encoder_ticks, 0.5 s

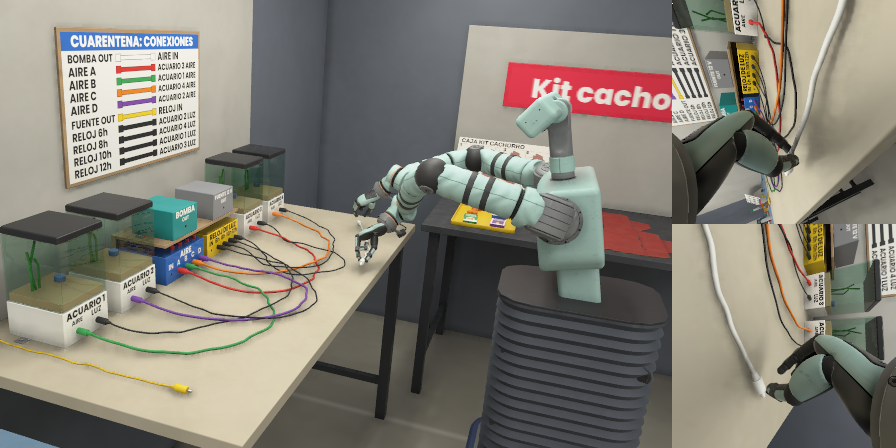R joints 94 58 -88 77 68 -51 31, 723 -265 866, 29 -44 -85, 84 55 0, 9, tips 13 24 104, 13 55 105, 5 37 63. L joints 117 28 -114 85 102 -107 113, 595 130 856, -9 66 -74, -99 -14 -1, 0, tips 13 -31 104, 13 -48 105, 6 -37 54. Torso joints 164. Base. Camera 147 1787 1501, 29 -91 -30, -94 -33 7
3121,2710,1048,2927,2824,1472,2397,9,13,24,104,13,55,105,5,37,63,3374,2367,749,3011,3204,828,3328,0,13,-31,104,13,-48,105,6,-37,54,164,0,0,2048

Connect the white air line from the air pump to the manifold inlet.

3089,2691,1039,2965,2645,1426,2511,9,13,24,104,12,55,105,5,36,63,3374,2367,749,3011,3204,828,3329,0,13,-36,102,14,-43,103,5,-37,55,164,0,0,2048
